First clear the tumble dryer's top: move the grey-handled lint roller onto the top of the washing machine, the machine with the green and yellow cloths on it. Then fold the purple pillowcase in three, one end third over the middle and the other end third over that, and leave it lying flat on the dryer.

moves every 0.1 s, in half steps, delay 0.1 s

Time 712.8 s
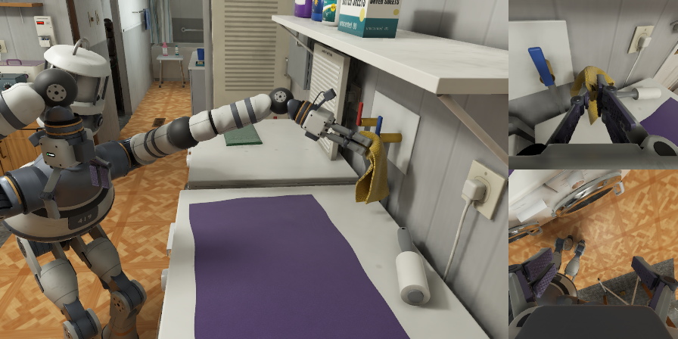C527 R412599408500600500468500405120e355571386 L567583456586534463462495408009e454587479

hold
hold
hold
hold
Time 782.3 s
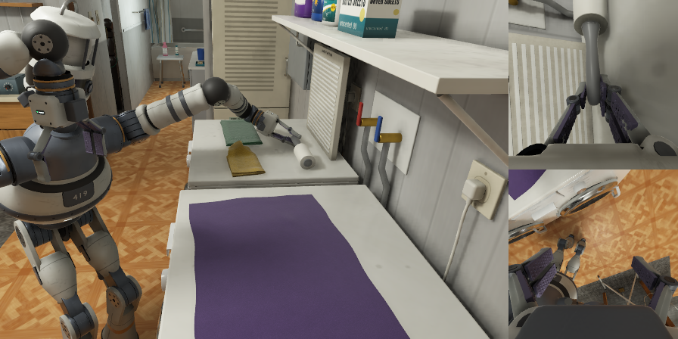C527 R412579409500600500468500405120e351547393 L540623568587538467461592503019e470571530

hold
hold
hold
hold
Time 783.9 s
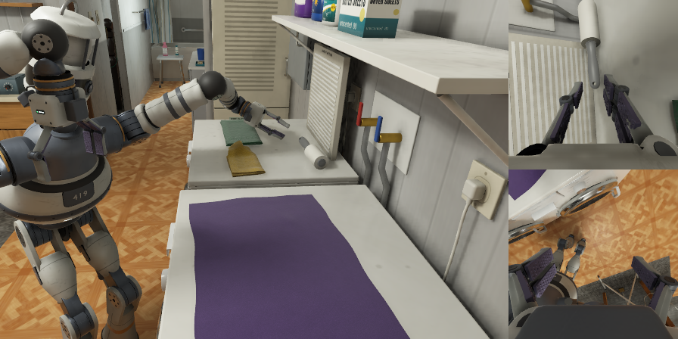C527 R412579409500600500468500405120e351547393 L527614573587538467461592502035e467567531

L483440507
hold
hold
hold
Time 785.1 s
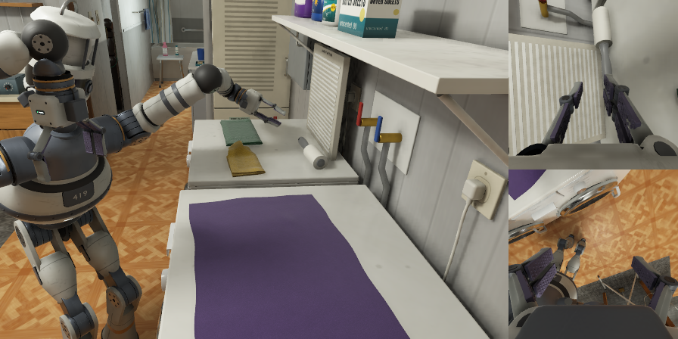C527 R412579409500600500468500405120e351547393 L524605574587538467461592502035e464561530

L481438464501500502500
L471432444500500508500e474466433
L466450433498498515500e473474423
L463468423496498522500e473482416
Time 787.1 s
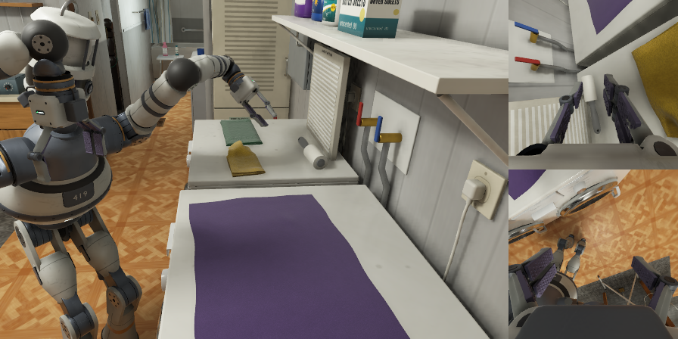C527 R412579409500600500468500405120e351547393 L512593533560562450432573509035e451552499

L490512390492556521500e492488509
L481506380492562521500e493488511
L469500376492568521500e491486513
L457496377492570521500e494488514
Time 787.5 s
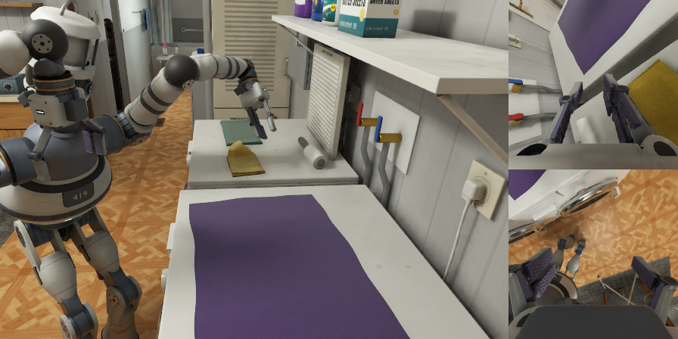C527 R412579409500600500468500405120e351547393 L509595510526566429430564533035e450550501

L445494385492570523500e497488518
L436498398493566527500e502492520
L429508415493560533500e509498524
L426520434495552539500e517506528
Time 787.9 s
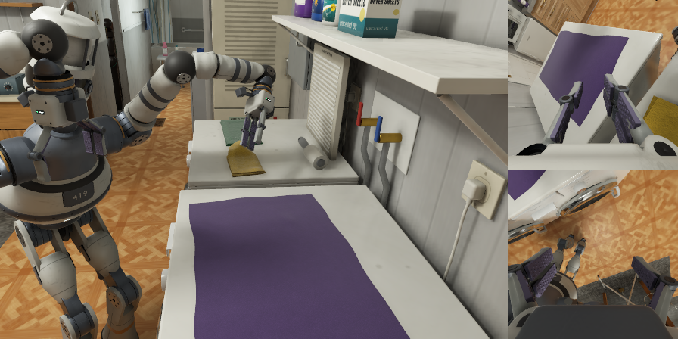C527 R412579409500600500468500405120e351547393 L498595488479563425442554561035e449548503

L425530451499546546500e525512534
L422534463502542549500e530516539
L419530474504540549500e533520540
L419522480505542544500e531522543
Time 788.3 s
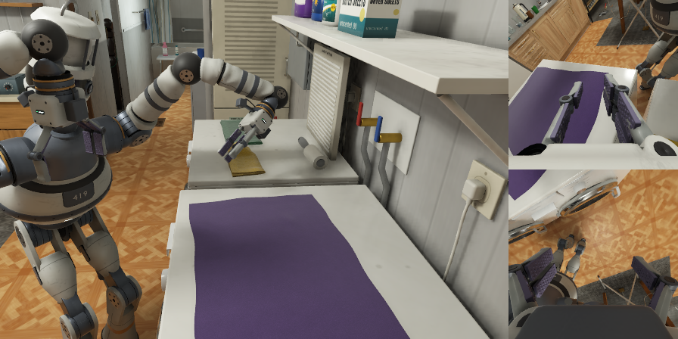C527 R412579409500600500468500405120e351547393 L483601478439549438449537578035e453550509

L425512487506544536500e531524543
L433500493505546525500e528524544
L441492499505544515500e526526545
L449484503504542507500e522524546
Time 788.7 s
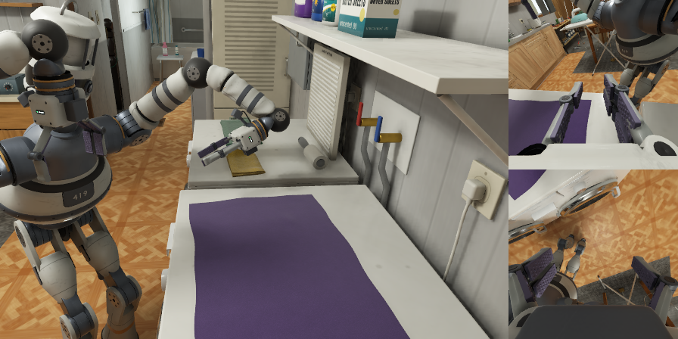C527 R412579409500600500468500405120e351547393 L468603475414535462469523592035e459555518

L461478508501538498500e520524546
L472474510497534488500e514522548
L483472513494528481500e514524548
L491468513493520475500e512522547
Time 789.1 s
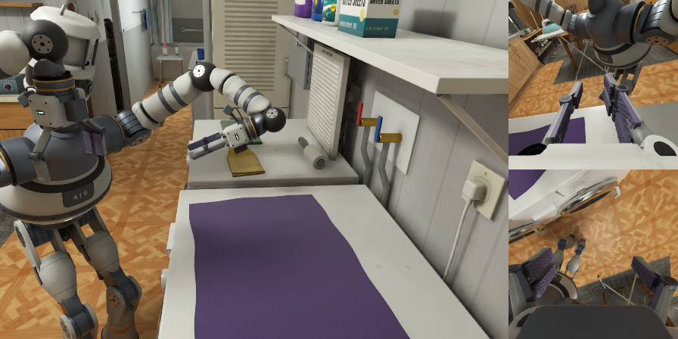C527 R412579409500600500468500405120e351547393 L460599477409538486495524597035e463559527

L502466514491512471500e508522548
L508468514490506467500e507520544
L513470515491502463500e504518541
L512478513494502458500e501514533
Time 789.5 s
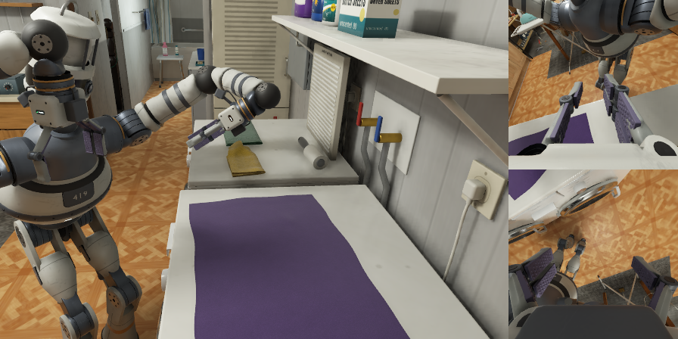C527 R412579409500600500468500405120e351547393 L461592480418557490508529595035e465563536

L511490507500502450500e497506524
L511502501506502442500e496498514
L510512493511502438500e494490502
L513514488511504440500e492486494
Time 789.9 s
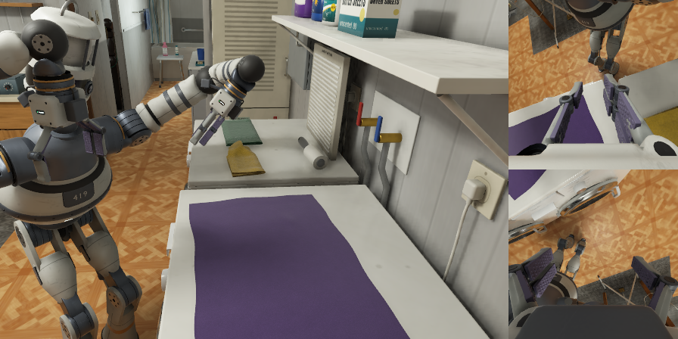C527 R412579409500600500468500405120e351547393 L463591481444583492519522596035e464565541

L516512485508506443500e493484490
L516508485506506448500e493484490
L514504485503506455500e493484490
L512502486504506463500e495488489
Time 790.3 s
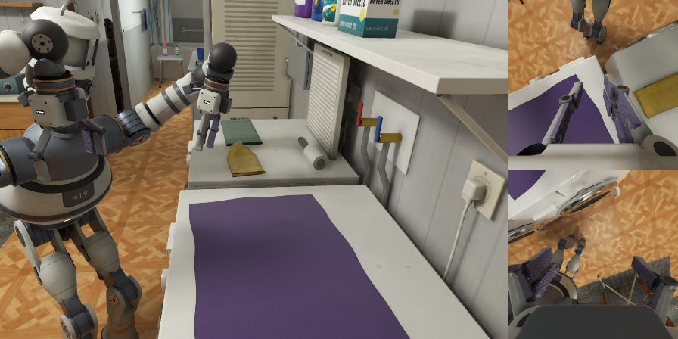C527 R412579409500600500468500405120e351547393 L466593478480598499529507596035e463562540

L511500486502504470500e495490491
L507498489500502479500e496494495
L505498494500502487500
hold
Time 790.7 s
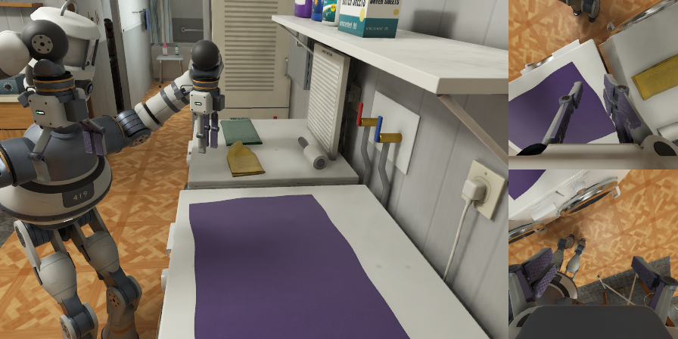C527 R412579409500600500468500405120e351547393 L468593475499600500532500595035e462560538

L500500500499500498500
hold
L500500500
hold
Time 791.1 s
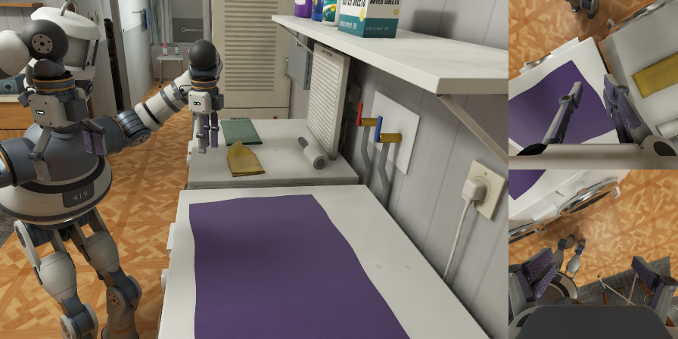C527 R412579409500600500468500405120e351547393 L468593475500600500532500595035e461559538

R512508511500498500460 L516506499502498499515
R540528536501490498460 L558520499504488493500
R566546560503482495460 L596536499505480488500
R577554571505478494500 L612542498506478486500
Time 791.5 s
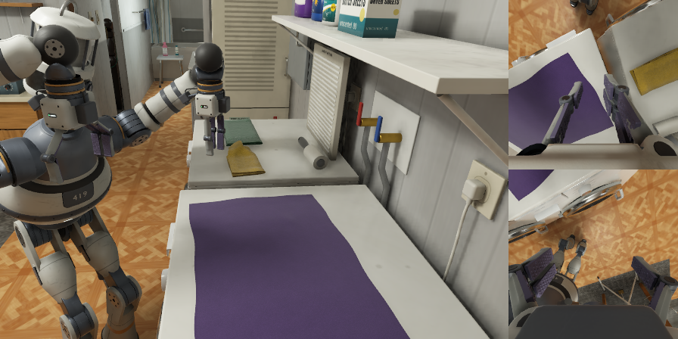C527 R416583413501600500472501404120e354547394 L476595475503600502527497596035e462560537

R578554573506478492500e566516520 L616540499506476484500e517520472
R578554573505480490460e567520522 L616540499506476484500
R578554573503480491460e567522528 L616542499505476482500
R579554575503478491474e569524536 L616542499505476482500
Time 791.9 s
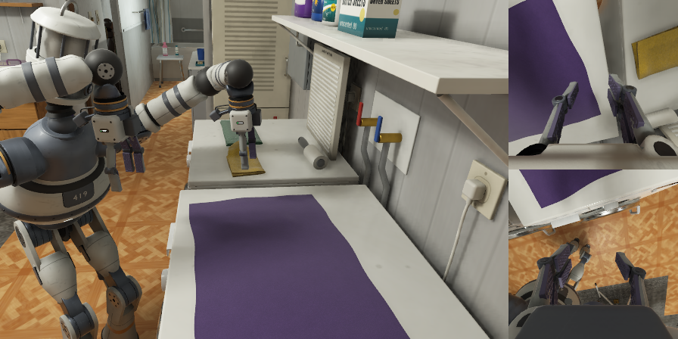C527 R432594428505600503486504401072e367550399 L499603475511599508511491599050e465564531

R578554573503478491500e568528538 L615540499503476480500
R578554573503478491500 L615540499503478480500
R578554573503480491500 L616540497503478480500
R577554571503480491500 L616540497503478480500
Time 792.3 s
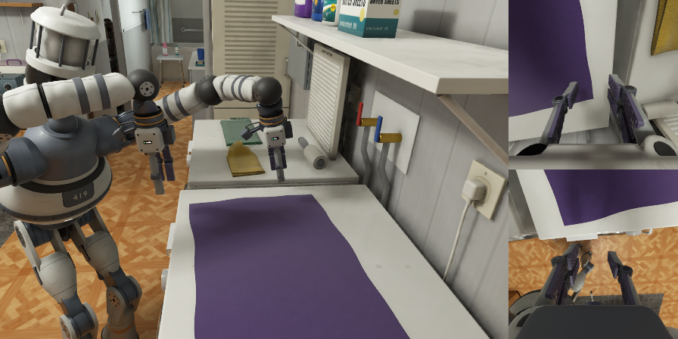C527 R448605442508599506501506400049e381555408 L522612475520597513493488599050e468568521

R577552569503480491500 L601534497503480480500
R577552571503480491500 L560520499
R569546563502482491500 L523506499
R541528540
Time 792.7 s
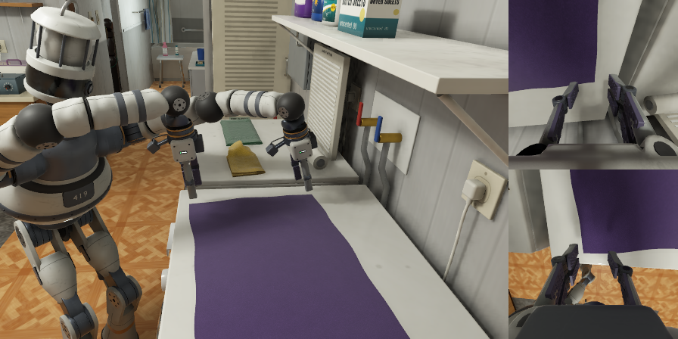C527 R463615456511599509515507401049e394563421 L537617475526595517482488598050e468576504

R517510514500496494500
L499498498499500498500
hold
hold
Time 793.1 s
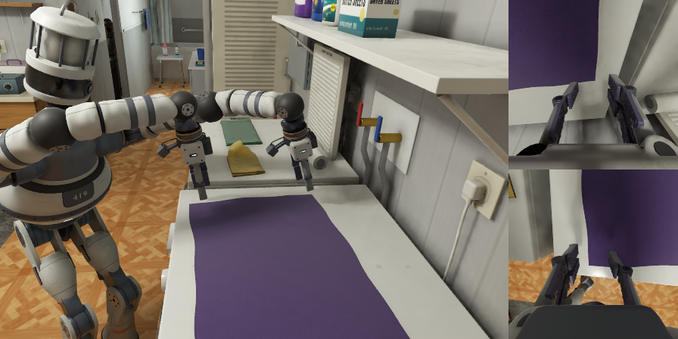C527 R466618460514599510519507402049e397567426 L538617475528595517482488598050e469576504

R500530500e504514484 L506530498
R499556498e508524477 L507558496499498502500
R499560498 L508564498
R499540498 L504544499
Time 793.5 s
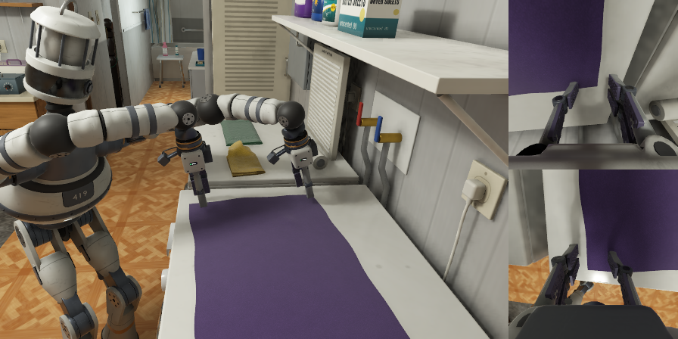C527 R466625459514599510519507402049e398569423 L539625474527595517481488597050e470578505

R498520501 L498520501
hold
hold
hold
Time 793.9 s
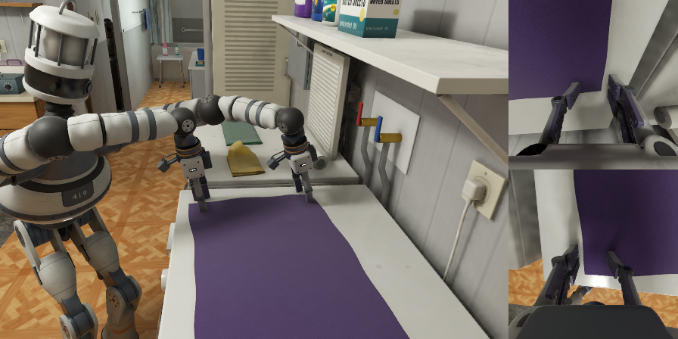C527 R466627459515598509519506402049e398570422 L539627474528595515481490598050e470579507

hold
hold
R501510504502500501460 L501510504502500501460
R501510504502500501460 L503510503502500501460
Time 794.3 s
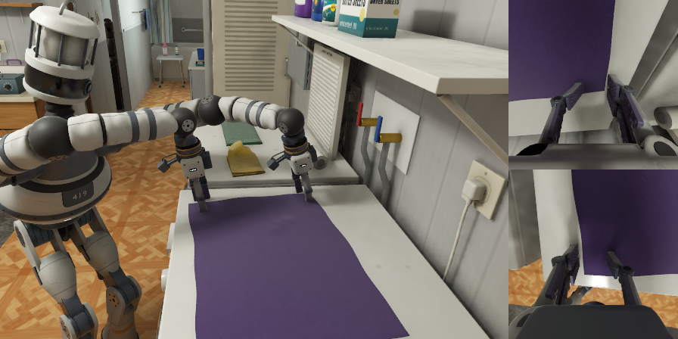C527 R466627459515598509519506402049e398570422 L539627474527595515481490598048e470579507

R501510504503500503460 L502510501502500501490
L502510501502500501490
R502510499501500502490 L505512494500502500490
R503510491500500500492 L503512497500500500490
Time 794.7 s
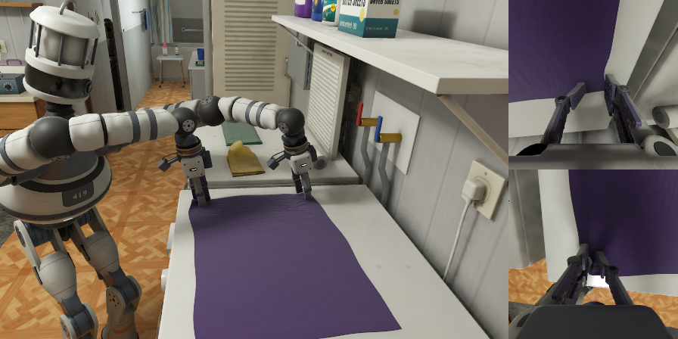C527 R466627460514599510518507402017e398571422 L538627475527595517481488597039e470580506

R502510499500498500490 L503512497500500500490
R502510499498498501490 L503512497498500501490
R502510499498500501490 L503512491498502499490
R503510495498500501490 L503512491498500499490
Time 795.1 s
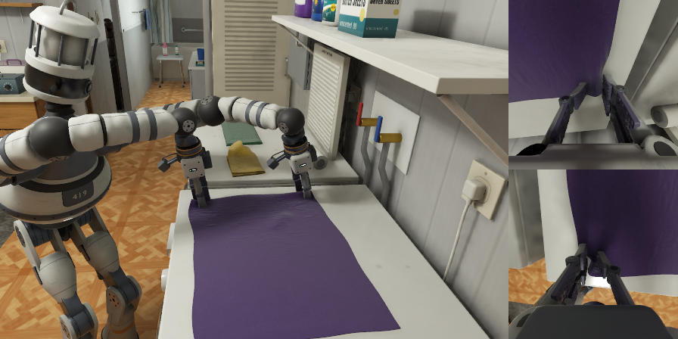C527 R466627460514598511519508402018e398571422 L538627475526595517481487597031e470580506

R502510493498500499490 L503512491498500499490
R504510493498500499490 L505512490496500501490
R504510493498500501490 L506512486496502501490
R503510491498498501493 L505512488496502499490
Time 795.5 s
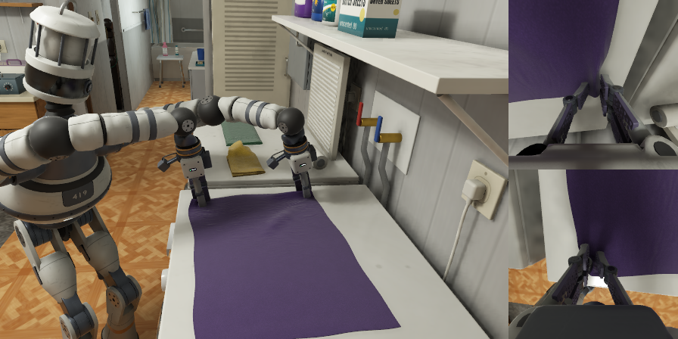C527 R466627461514598511518508402009e398571422 L538627476526595518481487597023e470580506

R503510491498498501495 L505512488498500499490
R503510491498500499495
L505512488498500499490
L505512488496500499492
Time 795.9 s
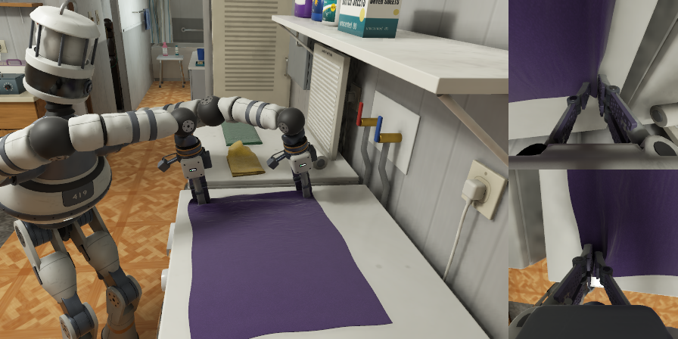C527 R466628461514598511518508402004e398571422 L538627476526595518481487597014e470580505

L505512488496500499493
L505512488496500499495
R505510488498498501490
L504512486498500499500
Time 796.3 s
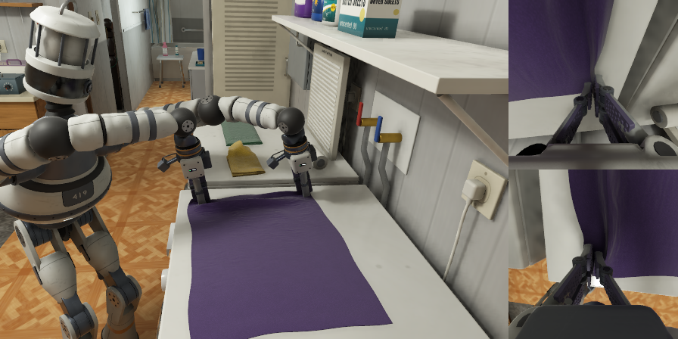C527 R466628461514598511518508402004e398571422 L538627476526595517481487597003e470580506

hold
R505508490496500499500
hold
hold
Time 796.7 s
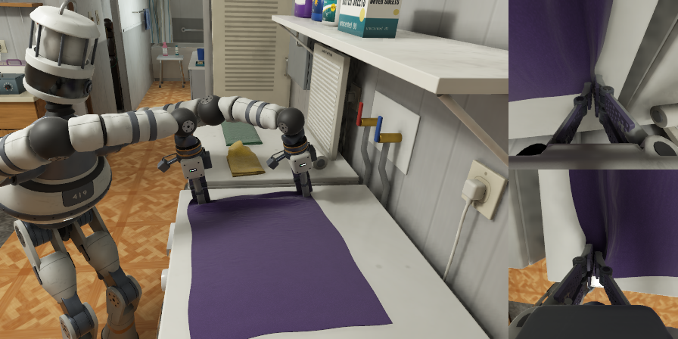C527 R466628460514598511519508402003e398571422 L538627476526595518481487597003e470580506

hold
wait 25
R499480517502500491500 L502484514491500505500
R492454544504500480500 L496462543484500509500
R482448580509500472500 L489452583479500513500e509476608
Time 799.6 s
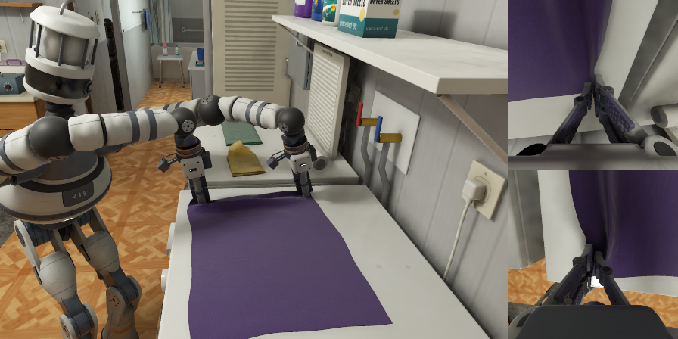C527 R466627461516598511519508402003e398570422 L538627476525595516482488598003e471579508

R473460600510500472500 L481466604477500515500
R474474604510500472500e480464516 L484480609480500516500
R478474601513498473500e488476516 L485482605482500516500
R481470577511498480500e496486516 L484474580483500511500
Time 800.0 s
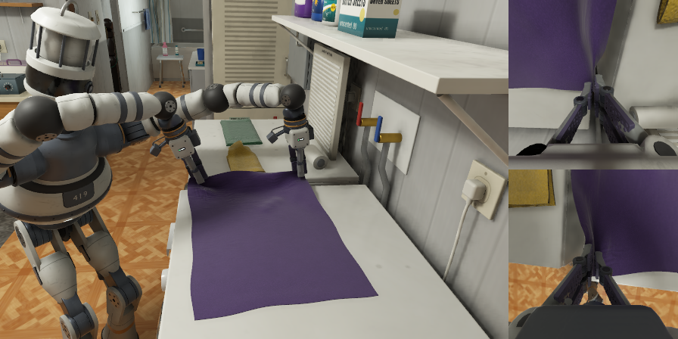C527 R462618479535592516520509402003e392560424 L536619495516599502482501598003e471576530

R491464540 L492464544485500505500
R507456481500500508500 L503454482491500497500
R517452432494500521500 L511446432496500487500
R523450403491498528500 L515442404501498481500
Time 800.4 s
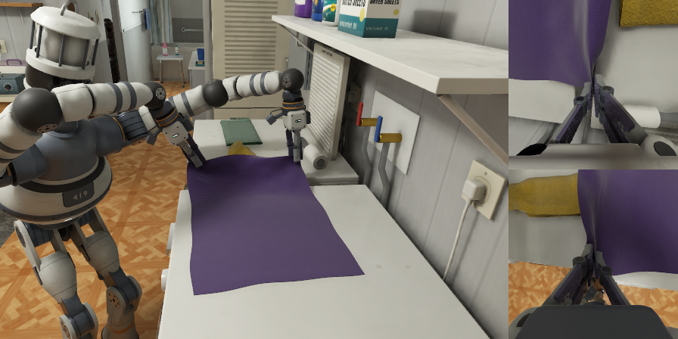C527 R460611488541589519521511403003e391557426 L534612504513599491482511598003e470574539

R521452402490498530500 L515444404501498481500
R523462401490500530500 L517454401500498479500
R523478401491500526500 L518470399499500477500
R522516404492500517500 L517508401503500476500
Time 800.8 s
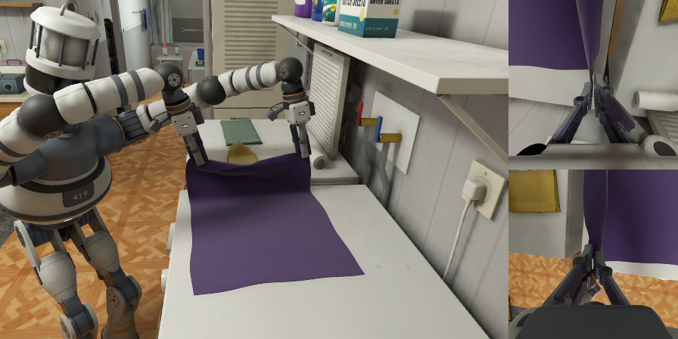C527 R464601468523596515520510403003e394561427 L537601485525596492482513598003e468569523

R519552409 L516546408507498473500e506516465
R518572411494500502500e508536441 L515568410509496472500e510526470
R516572414494500502500e505534446 L514570412509498472500
R515570418495500504500 L511568417509498474500
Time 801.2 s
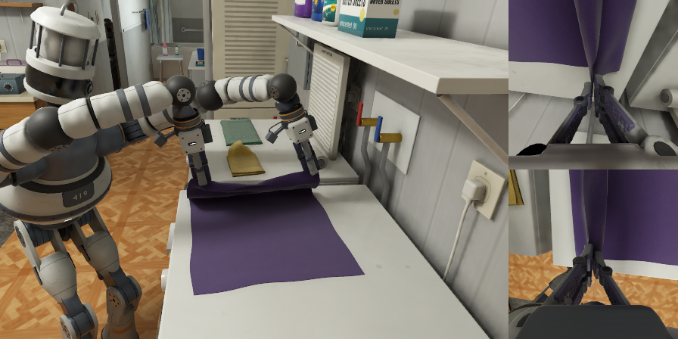C527 R468608450515598512520509402003e397567423 L540607465542591496483512598003e468571512

R513566425 L513564423508498479500
R512558436 L512558436504500486500
R509548447 L510552449
R505530469 L506532471
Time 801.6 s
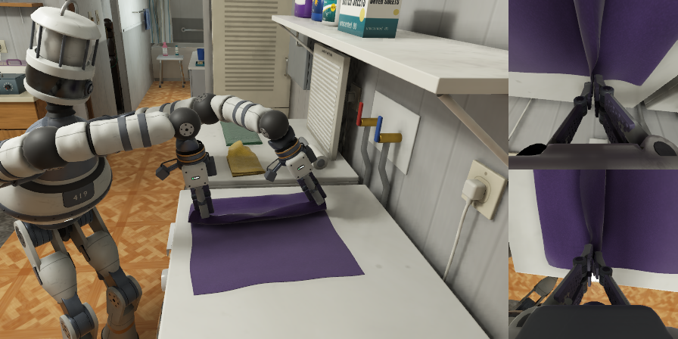C527 R471622434513599510520507402003e398574415 L543620450554584502483508598003e467577499

L503514489
hold
hold
hold
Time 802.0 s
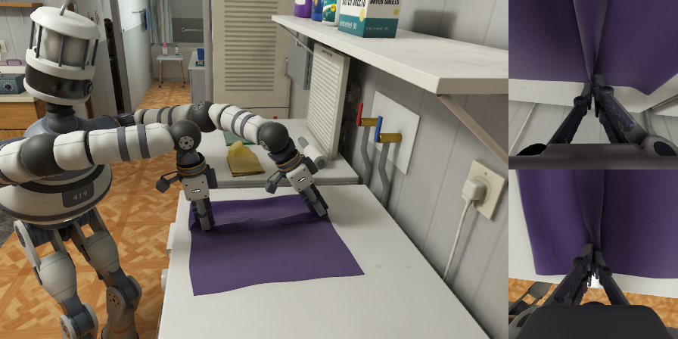C527 R472625430514599509519507402002e398576413 L543623446555584502484509598003e466580495

hold
hold
R502502499500500500511 L502504501500500500511
hold
R500502500
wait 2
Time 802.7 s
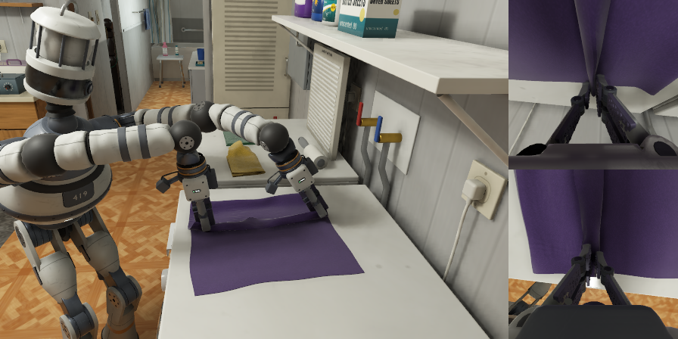C527 R472626430514599509519507402013e398576414 L543624446555584502484509598014e466581495

hold
hold
hold
R504498478499500496500 L502496479499500488500
R506496458500500494500 L504494457495500476500
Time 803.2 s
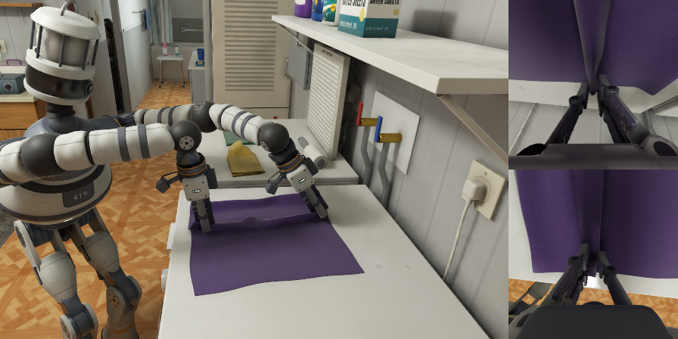C527 R472626430514599509519507402014e398576413 L543624446555583502484509598014e466581495

R509492445502500491500 L504490444496502472500
R509484447502500493500 L506482450496502474500
R506458463501500496500 L504458465497502482500
R503438482 L503438480
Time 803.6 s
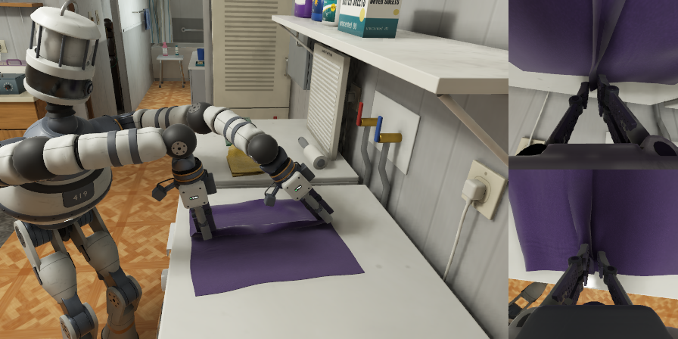C527 R473623420519598510520506402014e396576409 L545621436569572499487514598014e464580491

R501452496499500498500 L500450494
R500482500 L499482498
hold
hold
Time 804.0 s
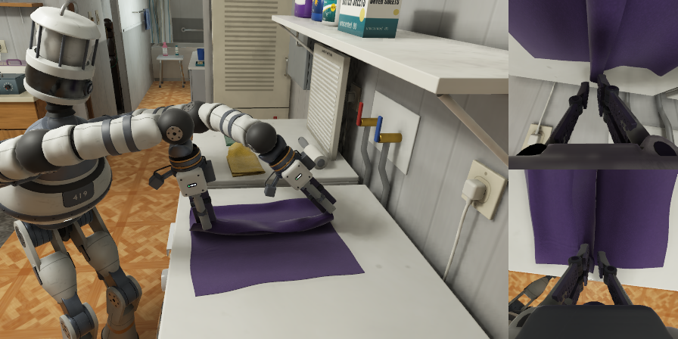C527 R474615419520597510520506402014e396574413 L545613434571571498488515598014e462578488

R500500500
hold
hold
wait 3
R501504502500500500486
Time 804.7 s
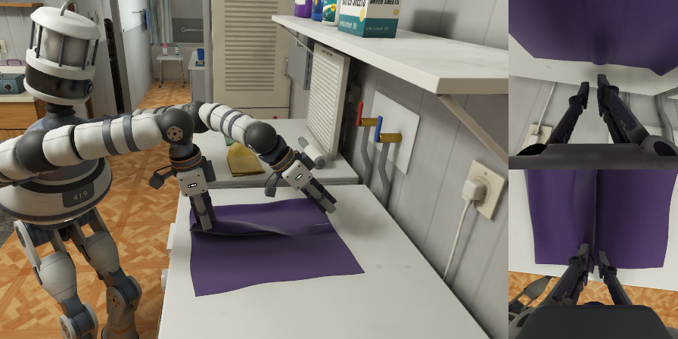C527 R474615419520598510520506402014e396574413 L545613434571571498488515598014e462578488

R499508502
R499508502
hold
hold
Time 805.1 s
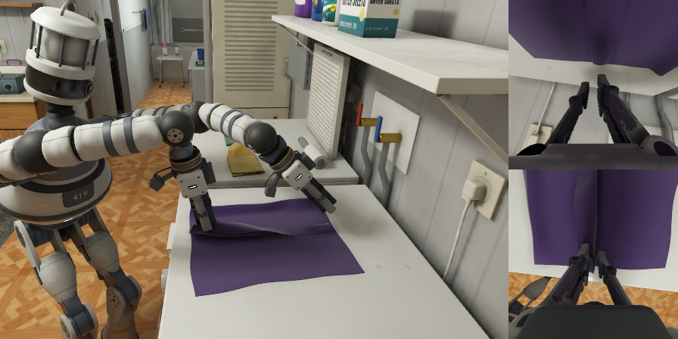C527 R474616419520598510520506402007e396574412 L545613434571571498488515598014e462578488

hold
hold
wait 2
R501484504499502496500
R502466508500502494500
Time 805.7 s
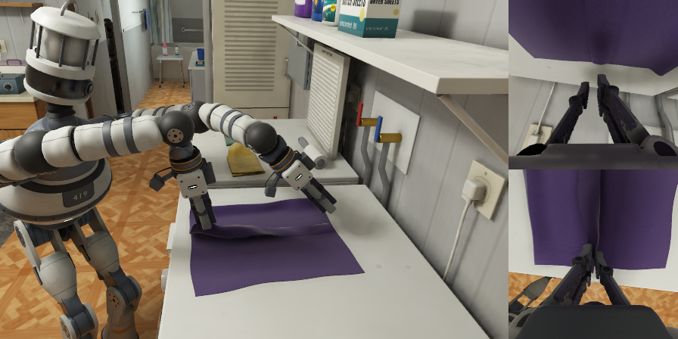C527 R474616419520598510520506402004e396574412 L545613434571571498488515598014e462579488

R503456512500500492500
R503456512499500490500
R505458511497500490500
R502460508500500492500
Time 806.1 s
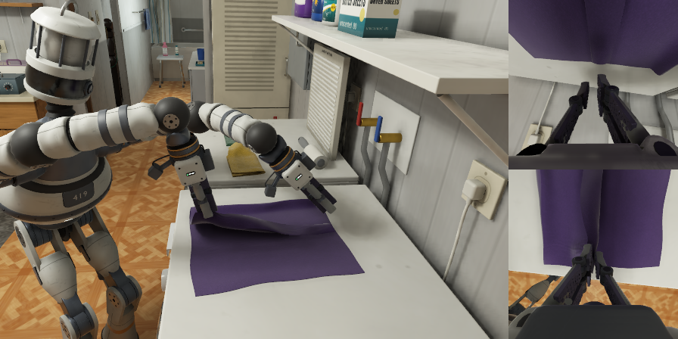C527 R474609421525596509519505402004e394570412 L545613434571571498488515598014e462579488

R502476506
R501490502
hold
hold
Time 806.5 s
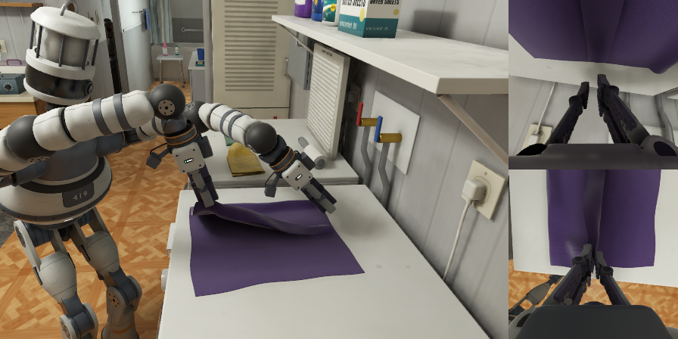C527 R475603422529595509520504402004e393567413 L545613434571571498488515598014e462579488

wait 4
R496476514499500498500
R490452530501500498500e496482514
R486442544503500497500
R485448548503500497500
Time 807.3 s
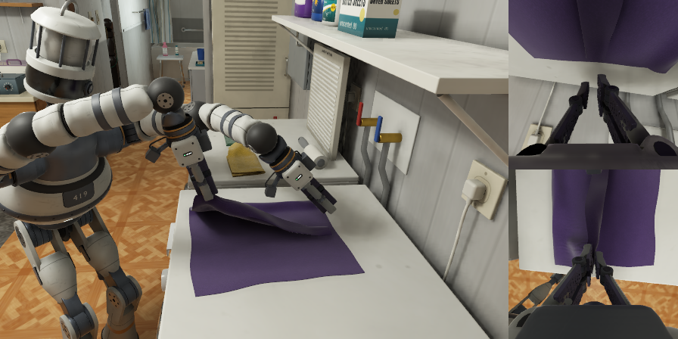C527 R474599425530595509520504402004e393565415 L545613434571571498488515598014e462578488

R485456555503500497500
R485464555504500499500
R490478536
R496492514
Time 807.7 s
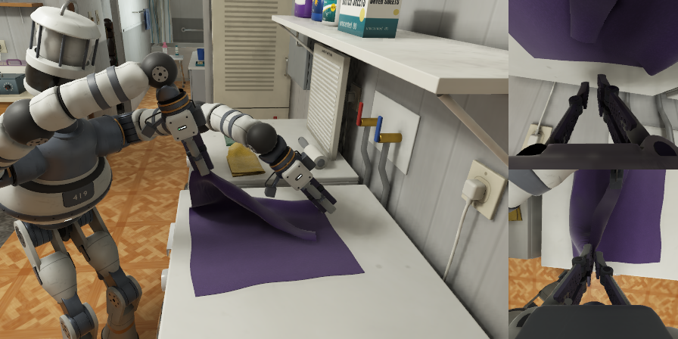C527 R471589436531594511519505402004e391560418 L545613434571571498488515598014e462578488

hold
hold
hold
hold
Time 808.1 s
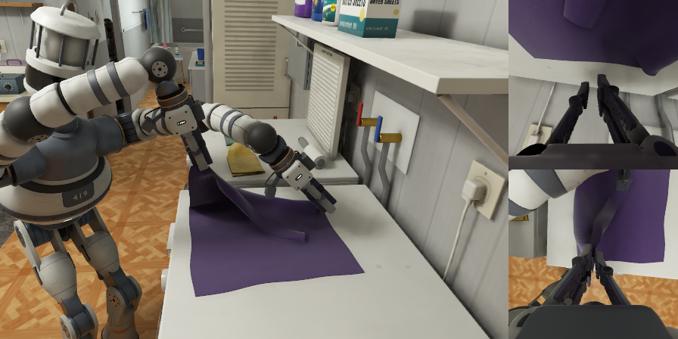C527 R470588437531594512519506402004e391559419 L545613434571571498488515598014e462578488

hold
hold
hold
hold
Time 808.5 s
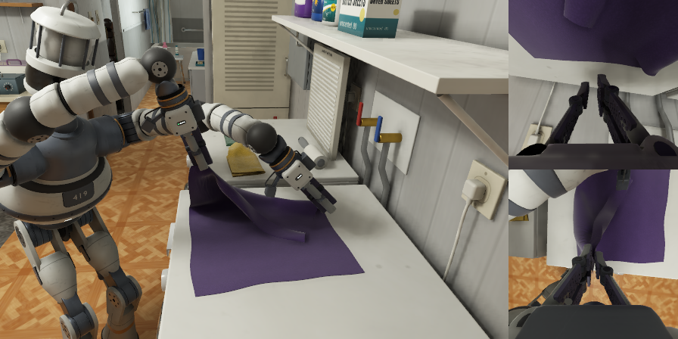C527 R470588437531594512519506402004e391559419 L545613434571571498488515598014e462578488

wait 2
R499514477500500492500 L481500491506512507540
R498530457499500484500 L460502485512522511540
R494540445501500481500 L448504480515528514540
R493544448501502481500e456514415 L449504482517530516540e504490513
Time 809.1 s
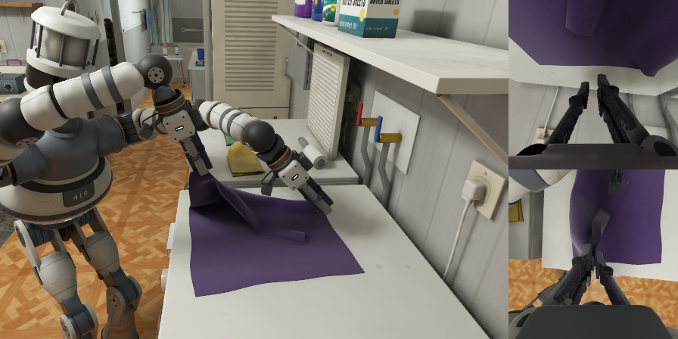C527 R470591433536593512520505402004e387559411 L541613433568573496494511599014e462577489

R495550456499502482500 L451504481515530516531
R495554462499500484500 L451506481515530516500
R494558466499500484500 L449506482515530516500
R496556472500502485500 L453504483515528514500
